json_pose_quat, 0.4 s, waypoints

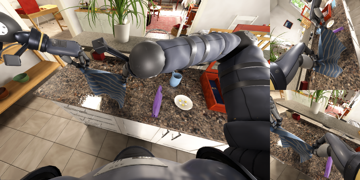R 415 10 270, 14 36 -92, 97 -25 5, 0, tips 16 38 126, 24 51 126, 7 49 126, -10 43 56, -22 42 51. L 487 191 289, 26 -10 -96, -16 98 -15, 0, tips 12 -34 125, 23 -46 124, 8 -50 126, -10 -43 56, -22 -42 51. Base. Head -6 52. Camera 126 -7 547, 62 -6 -78, -10 -100 0
{"right": {"position": [0.415, 0.010, 0.270], "rotation": [0.099, -0.773, -0.604, -0.168], "gripper": 0.000, "thumb": [0.016, 0.038, 0.126], "index": [0.024, 0.051, 0.126], "middle": [0.007, 0.049, 0.126], "ring": [-0.010, 0.043, 0.056], "little": [-0.022, 0.042, 0.051]}, "left": {"position": [0.487, 0.191, 0.289], "rotation": [0.125, -0.092, 0.986, -0.063], "gripper": 0.000, "thumb": [0.012, -0.034, 0.125], "index": [0.023, -0.046, 0.124], "middle": [0.008, -0.050, 0.126], "ring": [-0.010, -0.043, 0.056], "little": [-0.022, -0.042, 0.051]}, "base": [0.000, 0.000, 0.000], "head": [-0.099, 0.902]}

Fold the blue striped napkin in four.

{"right": {"position": [0.402, 0.001, 0.292], "rotation": [0.069, -0.781, -0.609, -0.118], "thumb": [0.016, 0.053, 0.121], "index": [0.022, 0.045, 0.124], "middle": [0.006, 0.042, 0.123], "ring": [-0.011, 0.043, 0.056]}, "left": {"position": [0.476, 0.195, 0.275], "rotation": [0.136, -0.011, 0.989, -0.055], "thumb": [0.016, -0.053, 0.119], "index": [0.021, -0.040, 0.122], "middle": [0.006, -0.042, 0.122]}}
